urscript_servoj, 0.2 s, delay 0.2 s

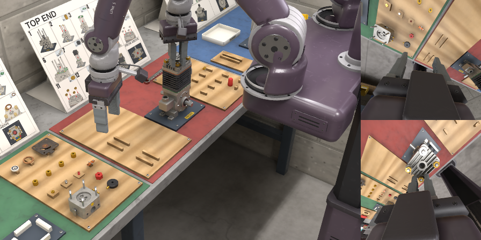R joints -31 31 32 84 0 33 69, 422 24 1064, 0 0 -100, -62 -79 0, 19. L joints 20 35 26 97 0 22 1, 422 318 1034, 0 0 -100, 34 -94 0, 68. Torso joints 897. Base. Camera -291 1036 1771, 46 -66 -59, -82 -58 2
servoj([-0.5327, 0.5472, 0.5595, 1.4601, -0.0021, 0.5691, 1.1973]) # right
rq_move(203) # right
servoj([0.3412, 0.6116, 0.4572, 1.6860, 0.0000, 0.3821, 0.0108]) # left
rq_move(71) # left
set_torso([0.897])
set_base([0.000, 0.000, 0.0000])

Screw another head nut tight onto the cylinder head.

servoj([-0.5311, 0.5484, 0.5583, 1.4588, 0.0025, 0.5723, 0.2489]) # right
set_base([0.000, 0.000, -0.0001])
